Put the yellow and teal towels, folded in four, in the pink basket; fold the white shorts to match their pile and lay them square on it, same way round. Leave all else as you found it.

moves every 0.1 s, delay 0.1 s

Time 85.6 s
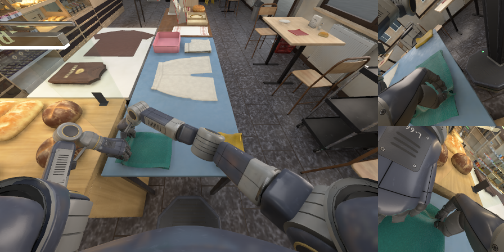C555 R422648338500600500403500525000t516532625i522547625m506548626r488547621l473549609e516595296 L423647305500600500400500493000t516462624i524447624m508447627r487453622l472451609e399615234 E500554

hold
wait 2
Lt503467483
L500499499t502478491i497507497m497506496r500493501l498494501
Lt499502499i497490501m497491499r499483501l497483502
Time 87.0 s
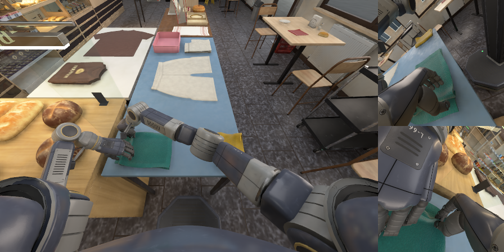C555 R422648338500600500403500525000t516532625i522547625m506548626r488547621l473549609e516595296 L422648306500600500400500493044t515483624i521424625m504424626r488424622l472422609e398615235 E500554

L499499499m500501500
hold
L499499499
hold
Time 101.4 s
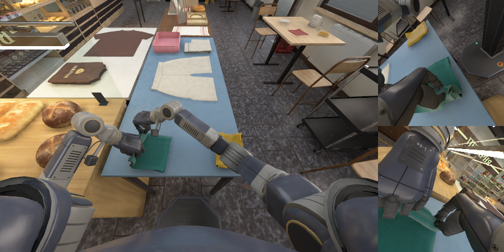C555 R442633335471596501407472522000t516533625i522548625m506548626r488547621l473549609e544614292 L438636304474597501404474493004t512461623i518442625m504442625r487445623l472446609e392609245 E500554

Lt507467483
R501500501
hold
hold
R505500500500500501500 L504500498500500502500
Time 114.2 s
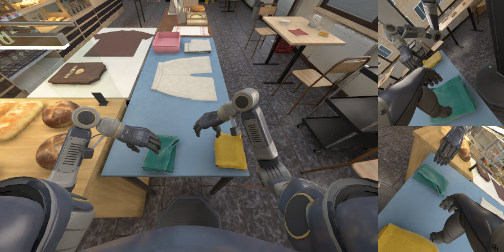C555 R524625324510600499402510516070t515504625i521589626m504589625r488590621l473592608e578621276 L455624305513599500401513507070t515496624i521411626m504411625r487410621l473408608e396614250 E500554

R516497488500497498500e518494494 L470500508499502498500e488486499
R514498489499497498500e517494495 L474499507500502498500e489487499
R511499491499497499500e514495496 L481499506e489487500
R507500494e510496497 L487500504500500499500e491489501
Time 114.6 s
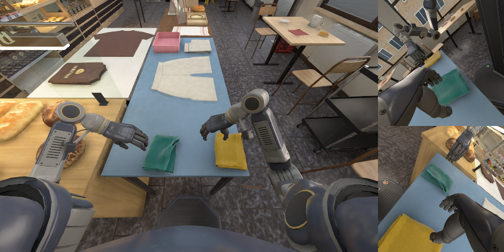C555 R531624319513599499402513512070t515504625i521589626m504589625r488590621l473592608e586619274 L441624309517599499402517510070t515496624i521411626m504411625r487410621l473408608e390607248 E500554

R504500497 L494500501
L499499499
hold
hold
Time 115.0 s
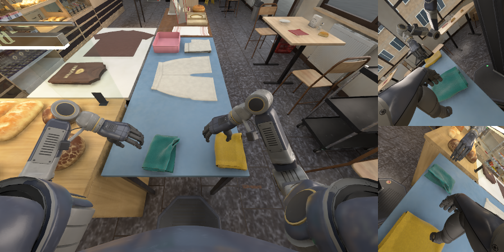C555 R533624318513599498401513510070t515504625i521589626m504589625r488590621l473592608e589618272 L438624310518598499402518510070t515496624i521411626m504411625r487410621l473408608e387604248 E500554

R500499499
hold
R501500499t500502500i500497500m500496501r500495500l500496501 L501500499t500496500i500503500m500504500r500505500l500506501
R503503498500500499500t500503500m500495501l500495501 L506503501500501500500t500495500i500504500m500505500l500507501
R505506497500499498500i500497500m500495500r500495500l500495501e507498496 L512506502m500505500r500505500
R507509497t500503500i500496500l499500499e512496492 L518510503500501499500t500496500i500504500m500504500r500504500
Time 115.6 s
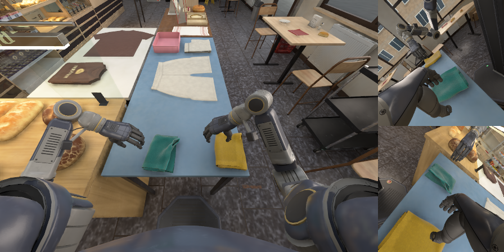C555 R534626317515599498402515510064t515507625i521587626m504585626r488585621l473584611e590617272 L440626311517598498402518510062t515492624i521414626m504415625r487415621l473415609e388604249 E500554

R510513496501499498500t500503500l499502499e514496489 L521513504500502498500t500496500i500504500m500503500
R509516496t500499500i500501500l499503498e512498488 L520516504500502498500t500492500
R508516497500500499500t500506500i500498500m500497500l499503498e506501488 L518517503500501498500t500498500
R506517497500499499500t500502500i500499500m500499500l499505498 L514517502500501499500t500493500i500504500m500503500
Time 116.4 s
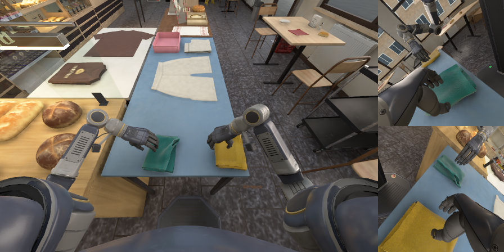C555 R539640316518598499402518508056t515512625i521582625m504583625r488584621l474582611e593619262 L452640314521598497403521514053t515487625i521419626m504418625r487417621l473415609e394611252 E500554

R500517499 L500517499
R500513499 L500513499e501502498
R500509499 L500509499
L500504499
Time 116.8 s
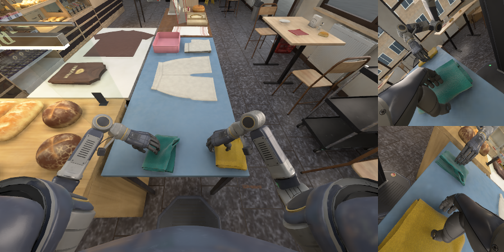C555 R539647316518598499402518508058t515510625i521583625m504583625r488584621l473582611e591622258 L452647314521598497403521513054t515488625i521419626m504418625r487417621l473415609e396613250 E500554

hold
hold
R501502499 L500501499
R501504499 L500503499500500499500
R500504499500501500500 L500504499
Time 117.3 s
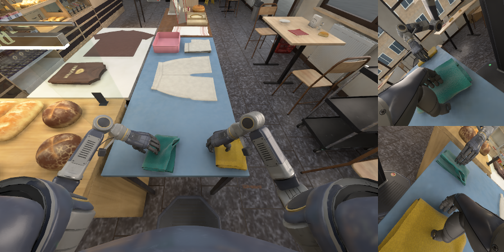C555 R539648316518598499402518508058t515510625i521583625m504583625r488584621l473582611e590623257 L452648314521598497403521514054t515488625i521419626m504418625r487417621l473415609e396613250 E500554

R500503499 L500503499
R501502499 L501502499
hold
Rt500500499
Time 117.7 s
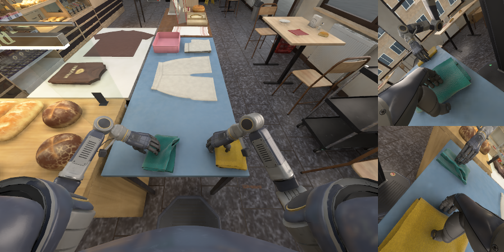C555 R539650316518598499402518509058t515510625i521583625m504583625r488584621l473582611e589623256 L452650314522598497403522513055t515488624i521418626m504418625r487417621l473415609e397614250 E500554

hold
hold
R500501499t501500500 Lt500501500
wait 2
Ri500501500
R500501499 L501502499i500500499
hold
R501502499t501500501
Li500499500
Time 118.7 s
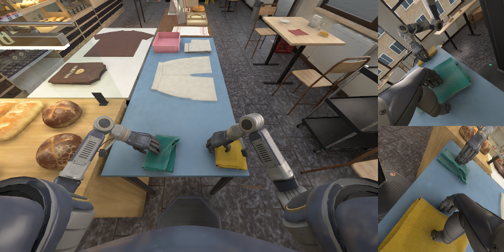C555 R539650316518598499402518509058t515510624i521583625m504583625r488584621l473582611e589623256 L452650314522598497403522513055t515488624i521418625m504418625r487417621l473415609e397614250 E500554

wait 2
R502502499t501504500i500496500m500496500r500496500l499504498 L502502499t500496500i500504501m500504500r500504500l500504500
R503502499500500499500t500504500i500495500m500495500r500495500l499504498 L503502499500500500500t500495500i500505501m500505500r500505500
R504502499500500498500t500504500m500495500r500495500l499503498 L504502499i500505500m500505500r500505500l500504500
R504502499500500497500t500504500i500495500m500495500r500495500l499503498 L504502499500500498500t500495500i500505500m500505500r500505500l500504500
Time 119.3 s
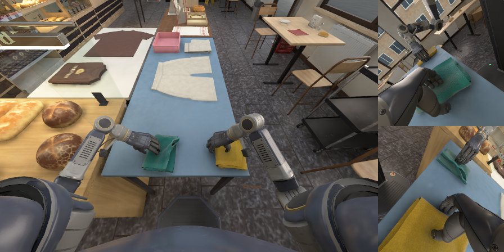C555 R539650316518598499402518509054t515512625i521581625m504580625r488581621l473583611e590623256 L452650314521598497403522513051t515486624i521420626m504420625r488420621l473419609e397614250 E500554

R504502499500500497500t500504500i500495500m500495500r500495500l499503498 L504502498500500497500t500496500i500506500m500505500r500505500l500504500
R504502499499500497500t500504500m500495500r500495500l499504498 L504502498500500496500t500496500m500505500r500505500l500504500
R504502500499500496500t501504500i500495500m500495500r500495500l499508498 L504502499499500496500t500496500i500505500m500505500r500505500l500504500
R505502500500500496500t501505500i500496500m500495500r500495500 L503503499499500496500t500496500i500506500m500505500r500505500l500504500
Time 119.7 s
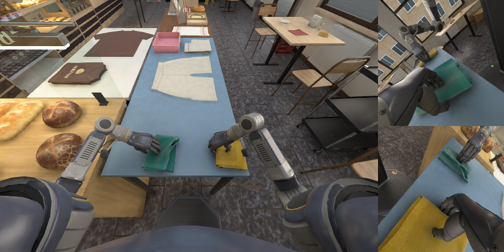C555 R541650316522598498403522508043t514517625i521575625m504574625r488574621l473582611e591622257 L454650314526597497404526513040t515482624i521427626m504426625r488427621l473424609e398615250 E500554

R505502499500500496500i500496500m500495500r500495500 L504503499499500495500t500496500i500506500m500505500r500505500l500504500
R505502499500500495500t500505500i500496500m500495500r500496500 L504503499499500494500t500496500i500506500m500505500r500505500l500504500
R504502499500500494500t500505500i500496500m500495500r500495500 L504503499499500493500i500507500m500506500r500505500l500504500
R504502499499500494500t500505500i500496501m500495500r500496500 L504503499499500492500t500497501i500507500m500506500r500505500l500505500
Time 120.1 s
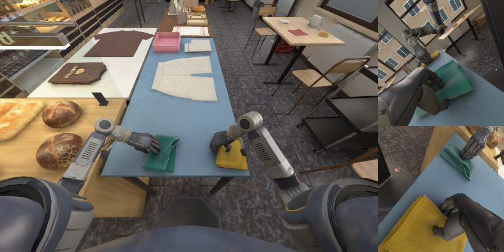C555 R542650316527596498404527508035t515520625i521571625m504569625r488569621l472590609e591622258 L455649314531595496406532513032t515478624i521432626m504431626r488432621l473428609e399616249 E500554

R504502500499500493500t500506500i500497501m500495500r500496500 L503504499499500491500t500497500i500507499m500506499r500505500l500505500
R504502500499500492500t500506500i500496501m500495500r500495500 L503504499499500491500t500497500i500508499m500506499r500505500l500505500
Rt500506500i500495500m500494500 L503504499499500494500t500497500i500507499m500506499r500505500l500505500
Rt500507500i501494500m500494500r500495500 Li500506500m500505500r500505500l500505500
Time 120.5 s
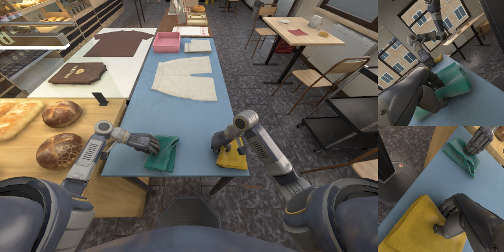C555 R543650316536593497407537508024t515525625i520565626m504564626r488564621l472590609e592620262 L456650313543590495411543512020t515473624i521438626m504437625r488438622l473434609e402618249 E500554

Rt500507499i501494499m500494499r500495500 Lt499498501i500507500m500505500r500505500l500505500
Rt500509499i500494500m500493499r500495500 Lt499498501i500507500m500506500r500505500l500505500
Rt500504499i500494500m500493499r500495500 Lt499502501i500509499m500506500r500506500l500505500
R501501499i500494500r500495500 Li500510498m500507499r500506500l500505500
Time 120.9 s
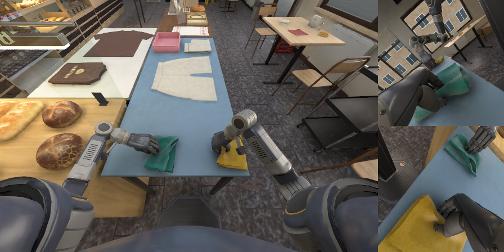C555 R544650316538593497408538508017t515527626i521560626m504558626r488558622l472590609e592620263 L456649313545589494412545512014t516471625i521443627m504441626r487443622l473441609e402619249 E500554

Ri500492499m500493499r500495500 Li500505498m500508499r500507499l500505500
Ri500492499m500493499r500495500 Lm500508499r500507499l500505500
Ri500492499m500493499r500495500 L500504499500500500500m500506499r500506499l500506500
Ri500492498m500493499r500495500 Lt501484496i499512496m501506496r501505499
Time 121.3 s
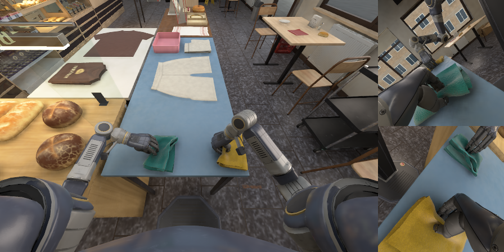C555 R544650316538593497408538508015t514525626i522555626m504554627r488553622l472590609e592620262 L457649313545589494412545512012t516473625i522446626m503445627r487448622l473446610e402619249 E500554

Rt502515497i499493498m500495498r500496500 Lt502471490i498519493m501509494
Rt503530491i498487494m500492495 Lt504461483i497524489m501512492
Rt505543483i497481491m501489493l501499500 Li497523489r502507497
Rt505543481i497479490m501488493 Lt504463483i498523489m501512494
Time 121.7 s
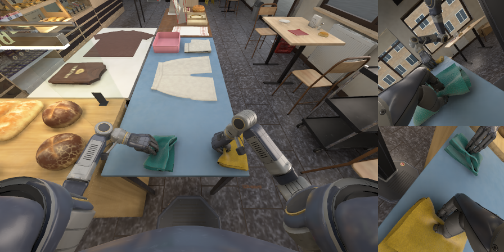C555 R544650315538592496408538508010t514526625i521551626m504551627r488548622l472590609e592620262 L457649313545589494412546513007t515470624i521448626m503446626r487450623l473450610e402619248 E500554

Rl500499500 Lt504463483m502512494
Rl500498501 Lt504462483i497524488m502513494
Rt505541482i497479490m504488494 Lr501505497
Rt505541481m504487493
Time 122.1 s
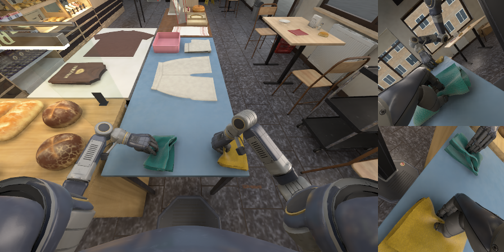C555 R544650315538592497408538508007t514529625i522550626m501550626r488548622l472589609e592620262 L457649313545589494412546513006t516469624i521449626m503447626r488451622l473450609e402619248 E500554

R500499500l500501500 L500502499t504461482m504513494
Rt505541481i497479489
hold
Rt505542481i497478489 Lr500504498
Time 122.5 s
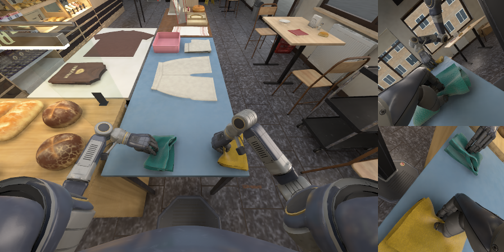C555 R544650316538592497408538508006t514529625i521550625m501550626r488548622l472588610e592620263 L456649313545589495412546513005t516469624i522449626m503448626r488452621l473450609e402619248 E500554

Ri497478489
hold
Rm504486493
Lr501504498
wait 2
R501498499 L501500499
R501495499 L502497499500500502500
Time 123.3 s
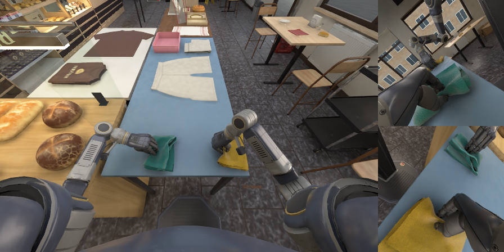C555 R544650315538593497408538508006t514529625i521550626m502551627r488548622l472588610e592620262 L457649313545589495412546512005t516469624i522449626m503448626r487452621l473450609e402619248 E500554

R502491499501500502500 L502492499500500504500
R503487499501500503500 L503487498500500504500e493493503
R504484499500500503500 L504484498500500504500
R503484499500500502500 L504484499500500505500
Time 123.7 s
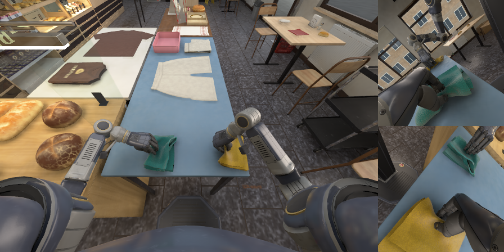C555 R545645315535594497407535508006t514529625i521550626m502551627r488548622l472588610e593619263 L457645313541591494410541513005t517469624i522449626m504449626r487452621l473450609e400617249 E500554

R503485499500500502500e506494505 L503485499500500504500
R503487499500500502500e509492505 L502487499501500503500
R502490499500500502500e509492504 L502489498501500503500
R501492499e509492503 L502492498500500502500
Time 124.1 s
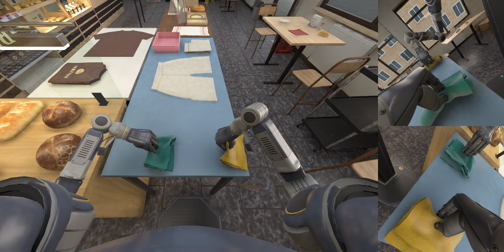C555 R546639315532595497406532508006t514530625i522550626m502551627r488548622l472588610e596616264 L458639313535593495407536513005t517469624i522449626m504449626r487453621l473450609e398615250 E500554

R501495499e506494503 L501495499500500501500
Re503498501
hold
hold
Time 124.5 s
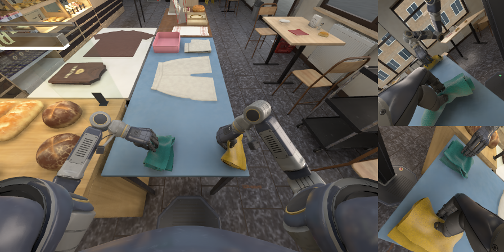C555 R546638315531595497405531508006t514530625i522550626m502551627r488548622l472588610e598614265 L459637313534594495407534513005t517469624i522449626m504449626r487453621l473450609e397614251 E500554

hold
R504494499501500502500e508494499 L504494499500499502500
R508487499501501504500e515488498 L509487499501499504500
R512480499500502506500e516486497 L513481498501498506500
R514476499500503507500e518484495 L516476498501496507500
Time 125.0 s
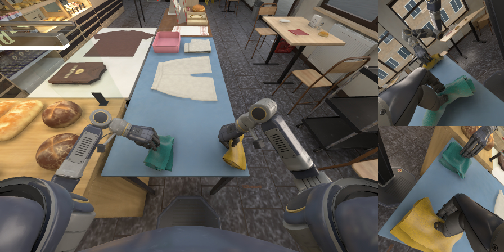C555 R549632315526597497404526510006t514530625i522551626m502551627r488548622l472588610e603610264 L462633312528596496405529511005t517469624i522449626m504449626r487453621l473450609e396612253 E500554

R512476499501504507500e515487494 L514476498501495506500
R509478499501504506500 L510478498501495505500
R505480499501505505500 L506480499501494505500
R501482499501506503500 L502482500500493504500
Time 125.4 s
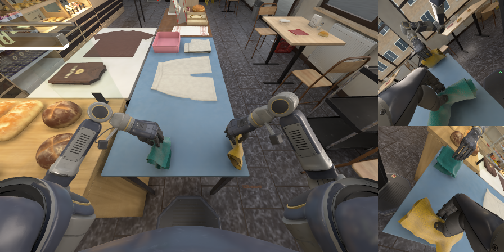C555 R552624315517598498403517515006t514530625i522551626m502551627r488548623l472588610e607607262 L466624312521598499402521505005t517469625i522450626m504449626r487453621l473450609e393609257 E500554

R499483500500508503500 L500483500500491503500
R499484501500509503500 L500484501500489503500
R499485502501510502500 L499485502500488503500
R498486502501511502500 L500487503500488503500e493490504
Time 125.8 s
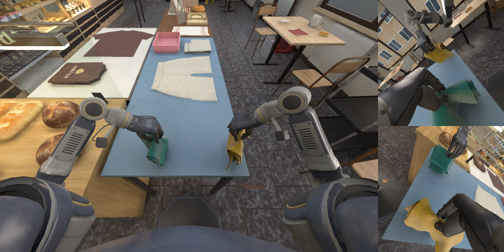C555 R552616316512599497405513527006t513530625i522551626m502552628r487549623l472588610e608606262 L466616313516599501402516491005t516469625i522450626m504449626r487453621l473450609e391606260 E500554

R498487502501512503500 L499487503500487503500
R498488502501512502500 L499487504499486502500
R498488502501513502500 L499488504499486502500
R498488503501513502500 L499489504500487502500
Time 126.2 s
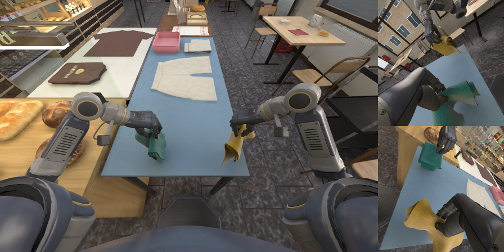C555 R551611317508600496411509545006t513530625i522551626m502552628r487549623l472588610e608605263 L466611315511599503405512471005t516469625i522450626m504449626r487453621l473450609e388602261 E500554

R498490503501512501500e503494503 L499489504500487502500
R498490503501511501500 L499490504499487502500
R498490503501512501500 L498490504499487502500
R497491503501512501500 L498490504500488502500
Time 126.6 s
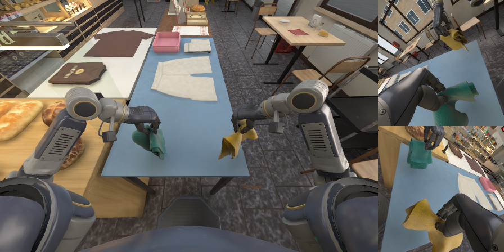C555 R550606319505600496421507561006t512530625i522551626m502552628r487549623l472588610e609603264 L465606318507600503413508452005t515469625i522450626m504449626r487453621l473450609e387598263 E500554

R497491503501511501500 L497491505499488502500
R497491503501511501500 L496492506499488502500e496487508
R497491504501512501500 L496492506499488502500e496488508
R497492504502512501500 L496492505499488501500e497488508
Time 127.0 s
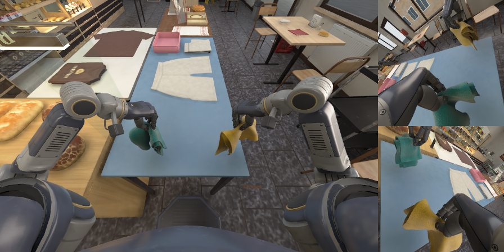C555 R549603321503600497433505574006t512530625i522550626m502552628r487549623l472588610e610601267 L463603321504600503423505437005t515469625i522450625m504449626r487453621l473450609e385593267 E500554

R497492504502512501500 L495492506499488501500
R496492504501512501500 L494492507499488501500
R496493504501511501500 L494492507499487501500
R496494505501511501500 L493494507499488501500
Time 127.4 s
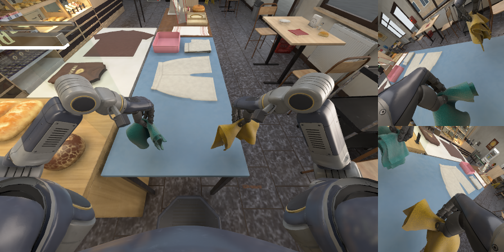C555 R547599324501600499449502586006t511531625i522550626m502552628r487549623l472588610e609598271 L461599324502600501438502421005t515469625i522450625m504449626r487453621l473450609e384587271 E500554

R497495504501511500500 L494495506499489501500
R497495503501510500500 L495495505499490501500
R498496502501507500500 L496496504499493501500
R498498501501505500500 L497498502500495501500
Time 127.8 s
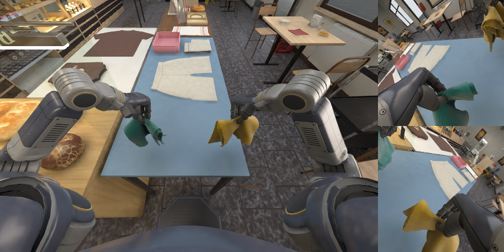C555 R546597326500600500462500593006t511531625i522550626m502552628r487549623l472588610e609596275 L458597327500600500450500413005t514469624i522451625m504449626r487453621l473450609e384584273 E500554

R499499500
L500499499
L500499499500500500500
hold
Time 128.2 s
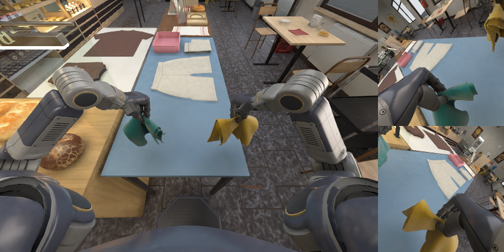C555 R545597326500600500464500593006t511531625i522550626m502552628r487549623l472588610e608596276 L458597327500600500452500412005t514469624i522451625m504449626r487453621l473450609e384583274 E500554

hold
hold
hold
hold
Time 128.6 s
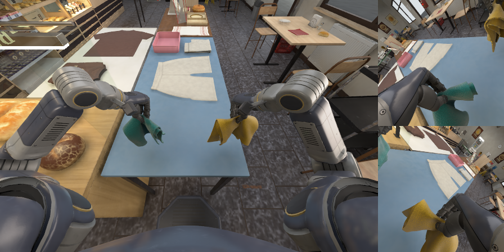C555 R545597326500600500464500593006t511531625i522550626m502552628r487549623l472588610e608596276 L458597327500600500452500412005t514469624i522451625m504449626r487453621l473450609e384583274 E500554

hold
hold
hold
hold
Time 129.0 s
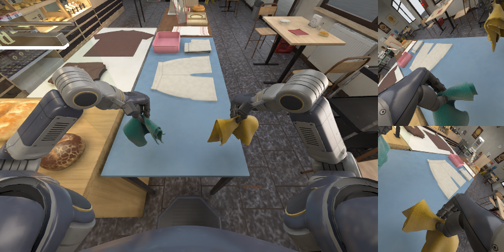C555 R545597326500600500464500593006t511531625i522550626m502552628r487549623l472588610e608596276 L458597327500600500452500412005t514469624i522451625m504449626r487453621l473450609e384583274 E500554

hold
hold
hold
hold
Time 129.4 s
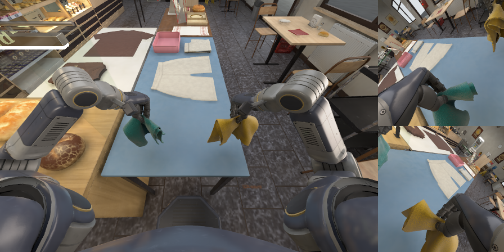C555 R545597326500600500464500593006t511531625i522550626m502552628r487549623l472588610e608596276 L458597327500600500452500412005t514469624i522451625m504449626r487453621l473450609e384583274 E500554

hold
hold
hold
B500499501
B498497505
